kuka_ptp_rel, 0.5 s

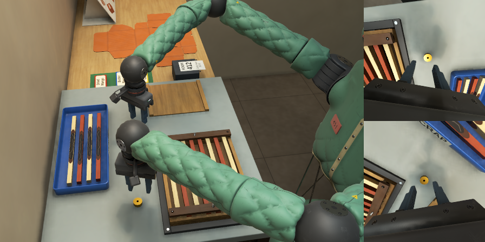R joints 116 41 -113 95 -71 84 5, 830 -219 70, 0 0 -100, 69 -72 0, 43. L joints 116 30 -112 88 -67 83 122, 857 107 84, -1 0 -100, 94 -34 -1, 43. Torso joints 449. Camera 865 814 966, -14 -73 -67, -98 18 0

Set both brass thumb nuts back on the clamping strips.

R: PTP_REL {A1 -0.11, A2 0.05, A3 -0.04, A4 -0.04, A5 -0.11, A6 -0.10, A7 -0.08}
L: PTP_REL {A1 -0.86, A2 -0.73, A3 -0.43, A4 -0.91, A5 -0.37, A6 -0.84, A7 2.47}
